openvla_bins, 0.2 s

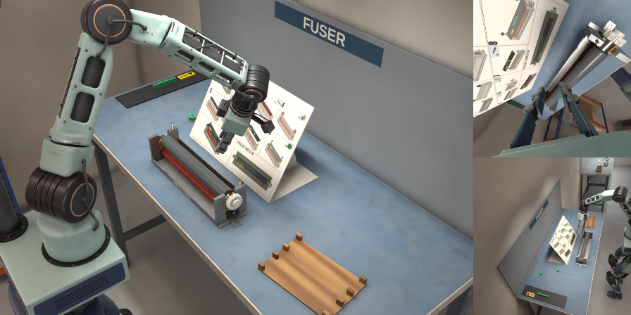R -36 -46 1433, -27 43 86, -22 84 -49, 34. Base. Camera 1013, -2 -79 -61

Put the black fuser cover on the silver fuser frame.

120 110 141 124 127 104 64 128 128 128
